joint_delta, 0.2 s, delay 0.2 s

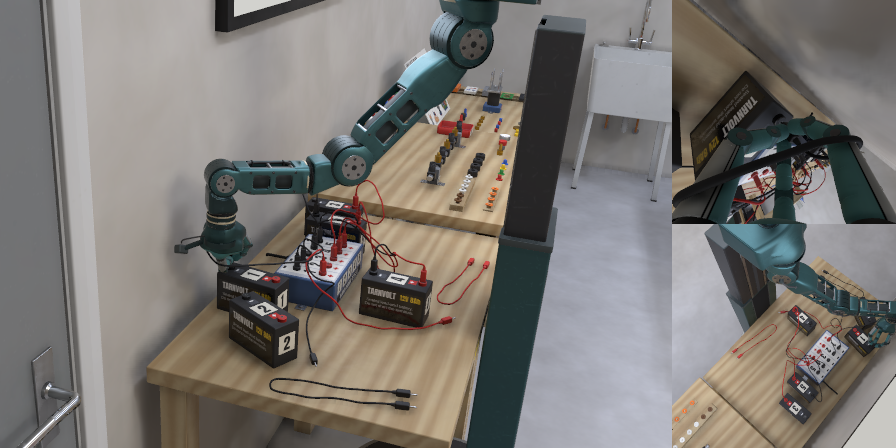R joints -36 37 56 0 -91 114, 504 198 125, 14 -62 -77, 14 -76 64, 4, tips 0 -2 149, 12 7 151, -12 7 151. Torso joints 792. Base. Camera -135 1632 888, 25 -89 -39, -95 -29 6

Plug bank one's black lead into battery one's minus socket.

R503501490502508498496t500506496i486492492m514492492 B500500500
